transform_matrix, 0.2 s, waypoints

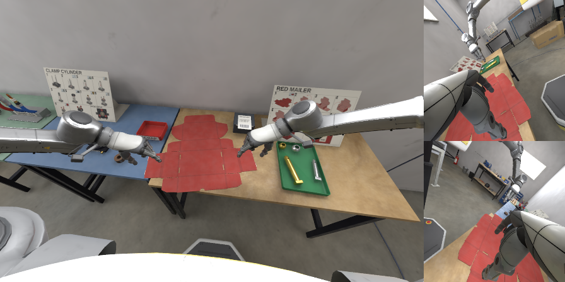R 482 -110 180, -3 17 -99, -18 97 17, 57, tips 10 0 134, 16 99 136, 7 47 80, -11 43 72. L 409 292 180, 3 -17 -98, -18 97 -17, 58, tips 10 0 134, 16 -101 136, 6 -47 81, -11 -44 71. Base. Head 6 50. Camera 132 9 670, 64 7 -77, 11 -99 0
right matrix: -0.984 -0.177 -0.033 0.482 -0.180 0.969 0.166 -0.110 0.003 0.170 -0.985 0.180; gripper: 0.057; thumb: 0.010 0.000 0.134; index: 0.016 0.099 0.136; middle: 0.007 0.047 0.080; ring: -0.011 0.043 0.072
left matrix: -0.984 -0.175 0.027 0.409 -0.177 0.969 -0.173 0.292 0.004 -0.175 -0.985 0.180; gripper: 0.058; thumb: 0.010 0.000 0.134; index: 0.016 -0.101 0.136; middle: 0.006 -0.047 0.081; ring: -0.011 -0.044 0.071
base: 0.000 0.000 0.000
head: 0.106 0.871

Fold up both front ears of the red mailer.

right matrix: -0.984 -0.177 -0.030 0.479 -0.179 0.970 0.167 -0.106 -0.001 0.170 -0.986 0.148; gripper: 0.045; thumb: 0.012 0.010 0.131; index: 0.016 0.089 0.129; middle: 0.006 0.047 0.081
left matrix: -0.984 -0.176 0.031 0.407 -0.179 0.969 -0.171 0.288 0.000 -0.174 -0.985 0.148; gripper: 0.046; thumb: 0.012 -0.008 0.132; index: 0.016 -0.090 0.131
